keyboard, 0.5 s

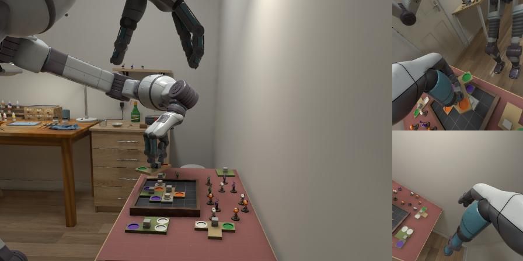R -77 -33 530, 0 100 0, 100 0 1, 119, tips 21 -14 152, 30 130 154, 6 130 155. L -123 284 886, -1 100 -1, 53 2 85, 4, tips 21 -39 153, 24 -74 155, 9 -54 87. Base. Camera 1181, 1 19 98, 100 -3 0

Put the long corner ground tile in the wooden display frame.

L> d5 f4 s77 e36 x4
